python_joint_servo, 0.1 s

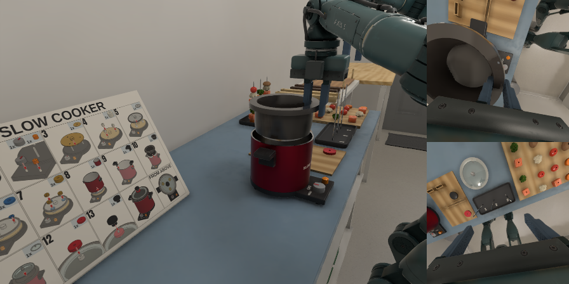R joints 111 27 -87 99 -69 99 -106, 415 -72 286, 0 0 -100, 0 -100 0, 110. L joints 94 84 -77 123 100 -104 -40, 335 363 218, 1 -1 -100, -98 -17 -1, 22. Torso joints 414. Base. Camera 74 949 399, 66 -64 -38, -71 -70 -4
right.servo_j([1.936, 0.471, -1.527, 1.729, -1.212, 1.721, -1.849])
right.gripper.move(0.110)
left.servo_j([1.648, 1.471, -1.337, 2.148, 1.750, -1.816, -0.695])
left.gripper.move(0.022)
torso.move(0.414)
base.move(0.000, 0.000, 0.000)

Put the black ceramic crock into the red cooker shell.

right.servo_j([1.937, 0.473, -1.526, 1.733, -1.212, 1.721, -1.847])
left.servo_j([1.604, 1.498, -1.360, 2.182, 1.701, -1.751, -0.701])
left.gripper.move(0.000)
